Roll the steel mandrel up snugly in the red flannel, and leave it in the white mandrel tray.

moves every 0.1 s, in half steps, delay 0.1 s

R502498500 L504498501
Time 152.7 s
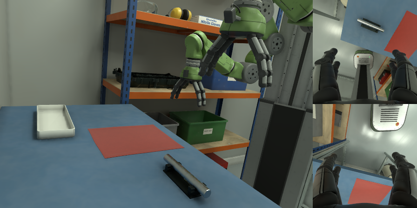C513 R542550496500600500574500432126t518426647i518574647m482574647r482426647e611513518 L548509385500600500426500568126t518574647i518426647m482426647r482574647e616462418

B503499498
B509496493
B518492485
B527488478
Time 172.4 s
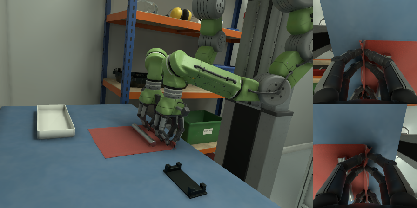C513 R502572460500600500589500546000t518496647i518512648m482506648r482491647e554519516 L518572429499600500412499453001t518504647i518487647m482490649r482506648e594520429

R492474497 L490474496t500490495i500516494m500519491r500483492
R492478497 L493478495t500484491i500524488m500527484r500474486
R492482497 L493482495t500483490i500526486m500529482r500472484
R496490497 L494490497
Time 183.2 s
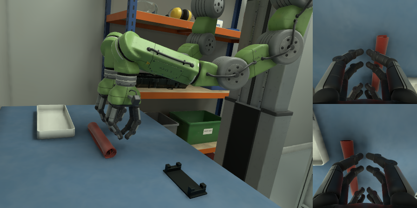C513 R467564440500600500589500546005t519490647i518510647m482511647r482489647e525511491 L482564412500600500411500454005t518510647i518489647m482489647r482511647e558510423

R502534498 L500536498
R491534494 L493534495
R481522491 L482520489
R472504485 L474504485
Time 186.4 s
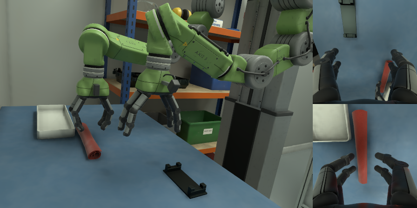C513 R457561416500600500589500546048t518468647i518532647m482532647r482468647e511498472 L505547388499600500412499453126t519572647i518427647m482427647r482573647e574507418

L520496500t499501499
hold
L502500502
hold
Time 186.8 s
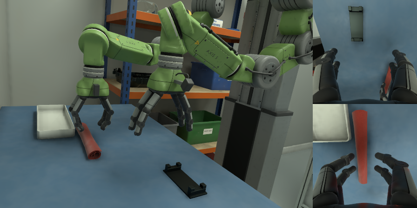C513 R457561417500600500589500546048t518468647i518532647m482532647r482468647e511498472 L510546388500600500411500453126t518574646i518426647m482426647r482574647e577506419

hold
hold
L502498502
hold
R499500504
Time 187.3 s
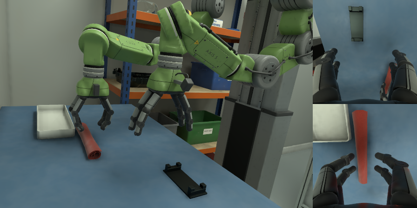C513 R457561417500600500589500546048t518468647i518532647m482532647r482468647e511498472 L510546388500600500411500454126t518574646i518426647m482426647r482574647e577506419

hold
R502498502
hold
R500504500
R492518497
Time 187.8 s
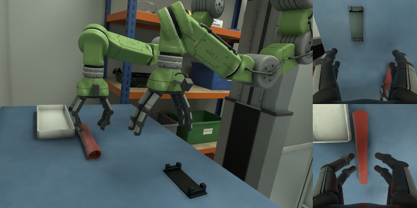C513 R457561417500600500589500546048t518468647i518532647m482532647r482468647e511498472 L510546388500600500411500454126t518574646i518426647m482426647r482574647e577506419

R489530496
R492534497
R498534500
R502530502
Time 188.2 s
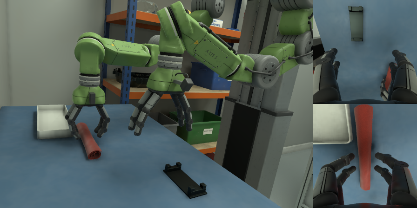C513 R455568416500600501589499546048t518468647i518532647m482532647r482468647e509497471 L510546388500600500411500454126t518574646i518426647m482426647r482574647e577506419

R504522503
hold
hold
R502500502
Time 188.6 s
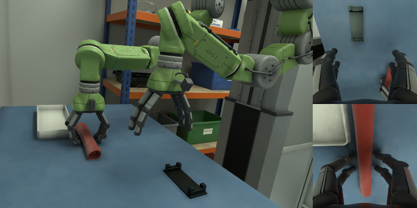C513 R455572416500600500589500546048t518468647i518532647m482532647r482468647e508498470 L510546388500600500411500454126t518574646i518426647m482426647r482574647e577506419

Rt500505500i500495500m500495500r500505500
hold
Rt500505500i500495500m500495500r500505500
Rt500505500i500495500m500495500r500505500
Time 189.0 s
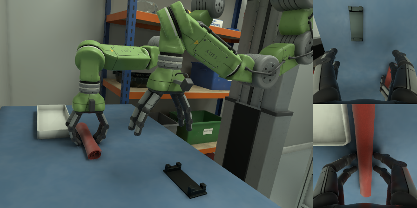C513 R455572416500600500589500546040t518472647i518528647m482528647r482472647e508498470 L510546388500600500411500454126t518574646i518426647m482426647r482574647e577506419

Rt500505500i500495500m500495500r500505500
Rt500505500i500495500m500495500r500505500
Rt500505500i500495500m500495500r500505500
Rt500505500i500495500m500495500r500505500
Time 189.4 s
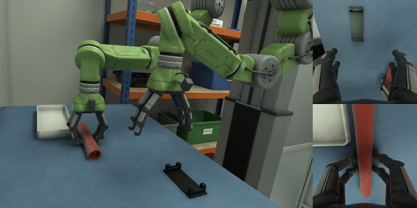C513 R455572416500600500589500546028t518479647i518523647m482523647r482478647e509498470 L510546388500600500411500454126t518574646i518426647m482426647r482574647e577506419

Rt500505500i500495500m500495500r500505500
Rt500505500i500495500m500494500r500506500
Rt500506500i500494500m500494500r500506500
Rt500507499i500493499m500493499r500507499
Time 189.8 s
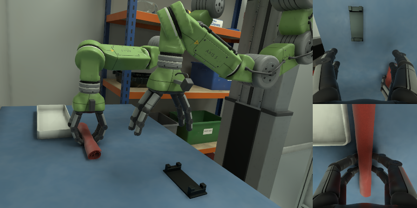C513 R455572416500600500589500546023t518482647i518521648m482521648r482482648e509498470 L510546388500600500411500454126t518574646i518426647m482426647r482574647e577506419

Rt500501499i500497499m500497499r500508499
Rt500504498i500495498m500494498r500504498
Rt500510496i500486495m500486495r500512495
Rt500516494i500477491m500477491r500521491
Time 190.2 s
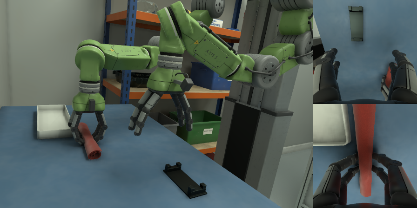C513 R455572416500600500589500546023t518483647i518521648m482521648r482483648e508498470 L510546388500600500411500454126t518574646i518426647m482426647r482574647e577506419

Rt500520492i500472488m500471488r500527488
hold
Rm500472488
hold
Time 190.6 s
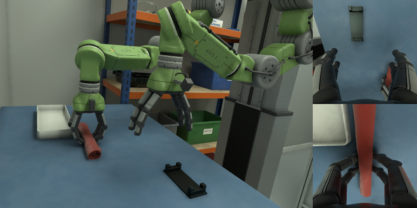C513 R455572416500600500589500546021t519484647i518521647m482520648r482483647e508498470 L510546388500600500411500454126t518574646i518426647m482426647r482574647e577506419

hold
R502482502
R502464502
R500444502
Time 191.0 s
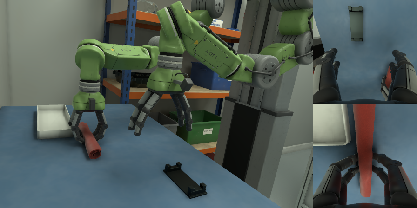C513 R455571416500600500589499546021t519484647i518521647m482520648r482484647e509498470 L510546388500600500411500454126t518574646i518426647m482426647r482574647e577506419

R502436502
R499432504
R495438507
R483452515500500500500
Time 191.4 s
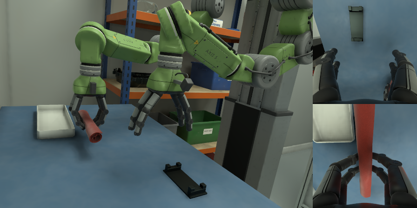C513 R454558416500600500589500546021t519484647i518521647m482520648r482484647e509497471 L510546388500600500411500454126t518574646i518426647m482426647r482574647e577506419

R471468525500500502500
R453482538497500504500
R442494551497500506500r500526488
R437500556497500506500
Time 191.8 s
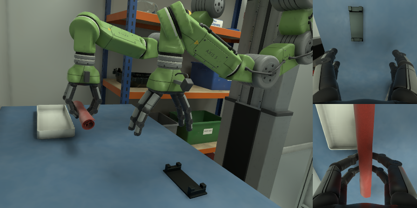C513 R446553422498600499589502546021t519484647i518521647m482520648r482484647e507495474 L510546388500600500411500454126t518574646i518426647m482426647r482574647e577506419

R435502556497500506500
R435500556497500508500
R437500556497500508500
R437502556497500506500
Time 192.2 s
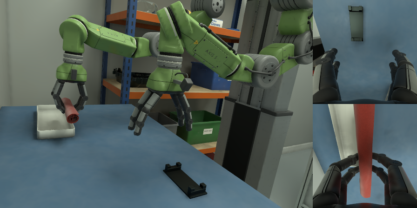C513 R432555434494600496588507546021t519484647i518521647m482520648r482484647e501494479 L510546388500600500411500454126t518574646i518426647m482426647r482574647e577506419

R435500556497502506500
R438500552499502508500
R445500547499500508500
R459500537497500506500
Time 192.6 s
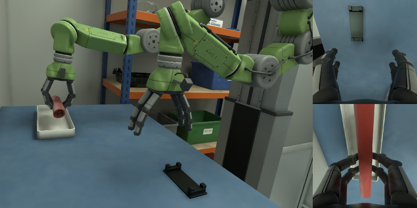C513 R417556445490599495588511546021t518484647i518521647m482520648r482484647e493492484 L510546388500600500411500454126t518574646i518426647m482426647r482574647e577506419

R475496526
R490496512
hold
hold
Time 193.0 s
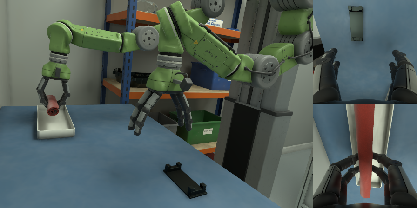C513 R412557450489599493588513546021t518484647i518521647m482520648r482484647e489489487 L510546388500600500411500454126t518574646i518426647m482426647r482574647e577506419

R506494501
R504494501500500502500
hold
R504494501
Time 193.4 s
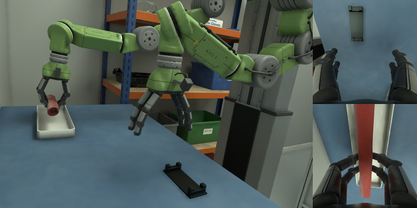C513 R412557450488599493588514546021t518484647i518521647m482520648r482484647e490489487 L510546388500600500411500454126t518574646i518426647m482426647r482574647e577506419

hold
hold
R504512501
R504532501502500500500
R506540501
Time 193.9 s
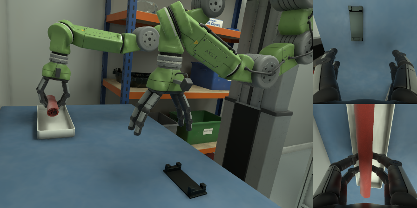C513 R412557450488599493588514546021t518484647i518521647m482520648r482484647e490490487 L510546388500600500411500454126t518574646i518426647m482426647r482574647e577506419

R506538501
R506530501
R506520501
R504514501
